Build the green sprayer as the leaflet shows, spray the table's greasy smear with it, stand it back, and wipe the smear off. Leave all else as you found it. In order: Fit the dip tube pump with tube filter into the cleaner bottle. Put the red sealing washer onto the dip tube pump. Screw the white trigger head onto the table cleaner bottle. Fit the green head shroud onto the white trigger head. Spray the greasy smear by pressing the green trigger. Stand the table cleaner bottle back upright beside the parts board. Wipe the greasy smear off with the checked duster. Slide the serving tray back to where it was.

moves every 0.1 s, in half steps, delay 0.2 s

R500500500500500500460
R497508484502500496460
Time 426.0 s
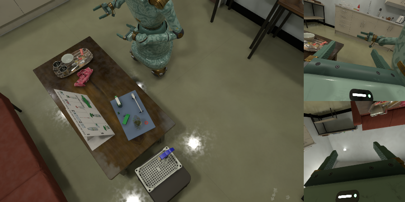C563 R368795621415507447553507415110e474758675 L434780554421507561561497579110e546783542

R492520461505498492460
R488536435507498485482
R484548413508496479500
R481554399512496475500
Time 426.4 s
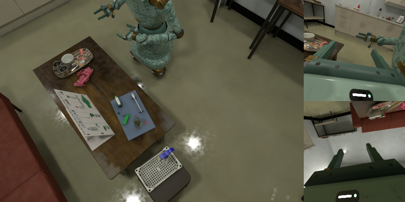C563 R367799615416511447554506416057e473760674 L434780554421507561561497579110e546783542

R481556395514496475500
R481556395512496475500
R481558395512494473500
R483554399514494475500e433552444
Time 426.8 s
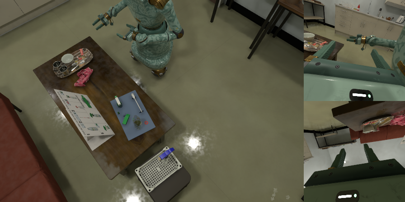C563 R363811593421530447557504418056e464773665 L434780554421507561561497579110e546783542

R484550407514496477500e437544441
R483546419512496479500e444536439
R484542427512494481500e450528438
R486540433513494483500e452522438
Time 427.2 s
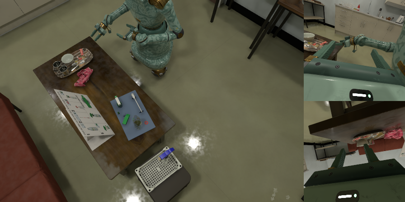C563 R358823571430548448560501420056e451784651 L434780554421507561561497579110e546783542

R486538435513496483500e454516438
R489532445511496485500
R492524457509496489500
R496514474505498493500
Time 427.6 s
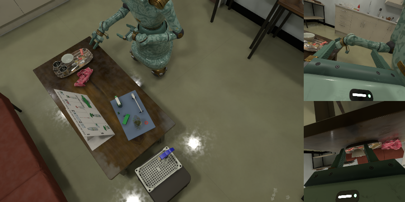C563 R355832556438561450563500422056e440790637 L434780554421507561561497579110e546783542

R497504490
R498500498500500498500
R500500502
hold
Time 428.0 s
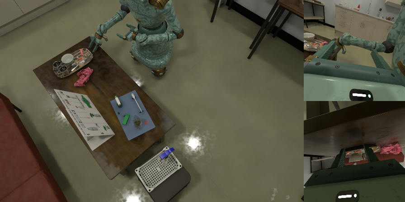C563 R354834552442565452564500423056e436790630 L434780554421507561561497579110e546783542

hold
R500498500
hold
R498498496
R493500493
R491500493
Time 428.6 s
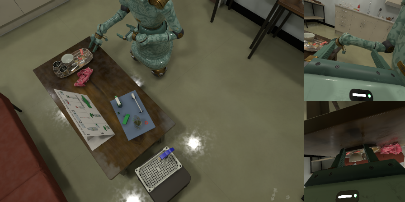C563 R354834552442566452564500423056e436790630 L434780554421507561561497579110e546783542

R491498493
R493498493
R493500491
R493500491
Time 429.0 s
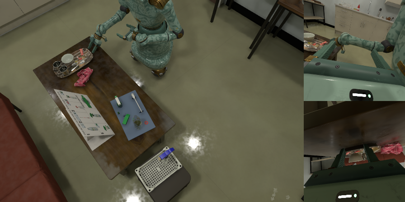C563 R352834550442566452564500423056e434790629 L434780554421507561561497579110e546783542

R493498493
R493498493
R491498493
R491500493
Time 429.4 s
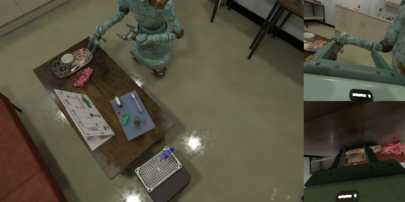C563 R351834548442566452564500423056e432791627 L434780554421507561561497579110e546783542

R493500493
hold
R498500498
hold
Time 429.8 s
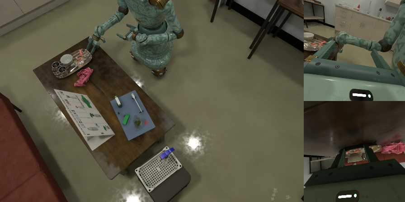C563 R349834546442566452564500423056e431790625 L434780554421507561561497579110e546783542

hold
R491500493
R481498486
R474500480
R470500477
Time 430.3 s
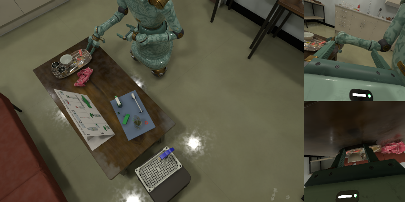C563 R348834546442566451564500423056e430790624 L434780554421507561561497579110e546783542

R470500475
R470500475
R470500477
R474498478
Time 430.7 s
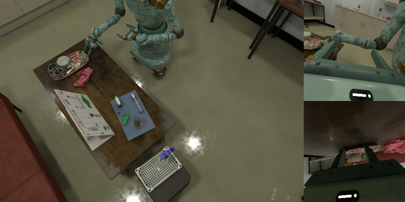C563 R342834540442566452564500423056e423790619 L434780554421507561561497579110e546783542

R485498487
R498496498
R516482517500498500500
R529466532500492500474
